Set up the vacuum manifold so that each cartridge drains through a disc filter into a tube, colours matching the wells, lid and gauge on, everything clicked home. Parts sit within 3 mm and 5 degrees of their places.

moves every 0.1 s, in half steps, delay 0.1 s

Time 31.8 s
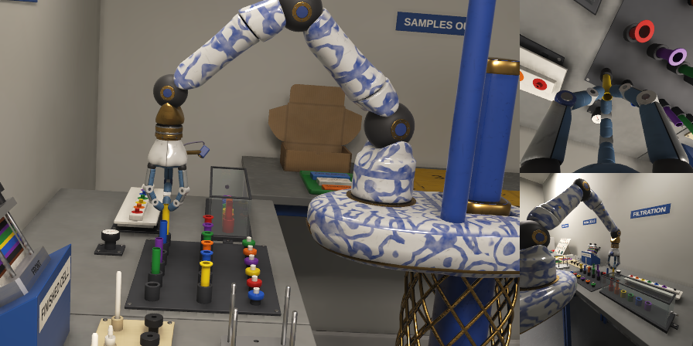C512 R455591630500600500505500400010t500488645i512507646m488506646e522486628

R517406527
R532418553
R545440573
R555460586
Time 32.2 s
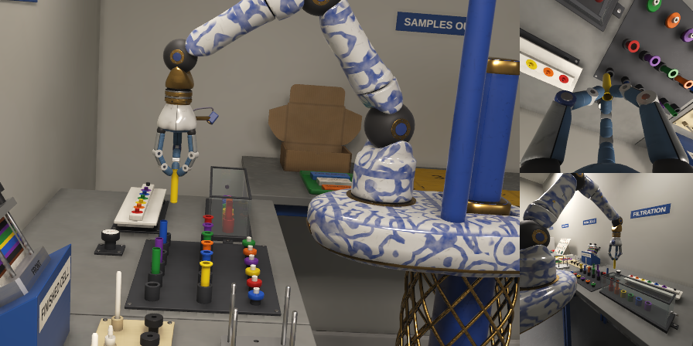C512 R461577639500600500505500400010t500488645i512507646m488506646e533477634

R558476594
R560484595
R562492595
R562502595
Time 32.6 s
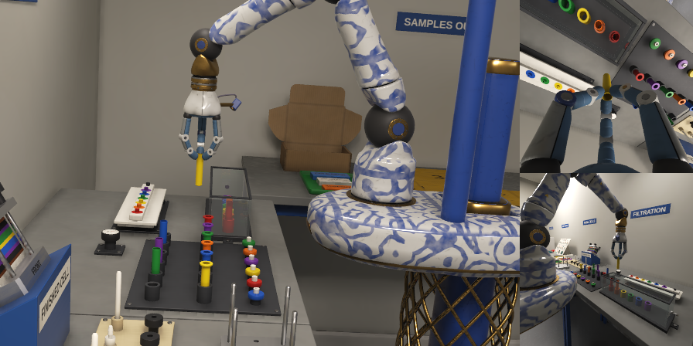C512 R474573660500600499505499400010t500488645i512507646m488506646e542471642

R558516594
R556530589
R547554574e486508518
R535572556e466516514
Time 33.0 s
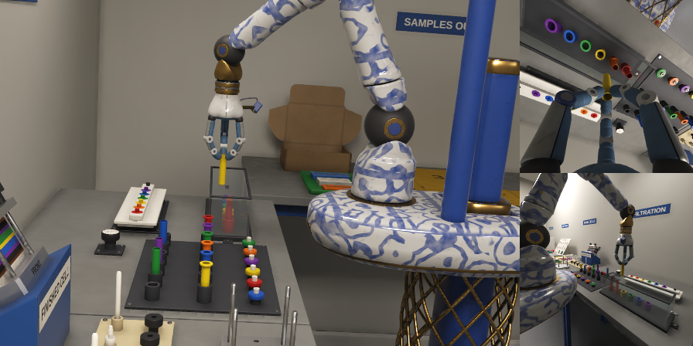C512 R486580678500600499505499400010t500488645i512507646m488506646e544470648

R519568532
R508554512
R504532502
R500514500
